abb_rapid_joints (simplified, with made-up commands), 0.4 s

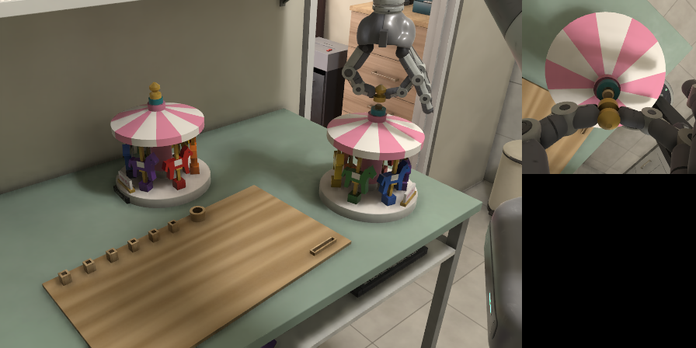R joints 15 37 -55 97 9 76 78, 371 -452 254, -4 0 -100, -100 -5 4, 18, tips 0 -22 157, 30 95 176, 0 19 159, -30 98 175. Torso joints 830. Base. Camera 273 569 635, 29 -82 -50, -94 -34 1
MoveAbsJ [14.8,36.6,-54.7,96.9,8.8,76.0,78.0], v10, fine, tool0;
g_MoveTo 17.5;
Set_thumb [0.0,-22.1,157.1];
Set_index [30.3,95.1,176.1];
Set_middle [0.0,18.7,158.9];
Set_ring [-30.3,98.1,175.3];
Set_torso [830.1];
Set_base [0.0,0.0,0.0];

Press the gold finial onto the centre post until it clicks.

MoveAbsJ [16.6,38.1,-53.8,95.7,10.1,75.6,77.2], v40, fine, tool0;
g_MoveTo 3.1;
Set_thumb [0.0,-14.8,153.8];
Set_index [30.3,94.7,176.2];
Set_middle [0.0,5.8,153.1];
Set_ring [-30.3,97.7,175.5];
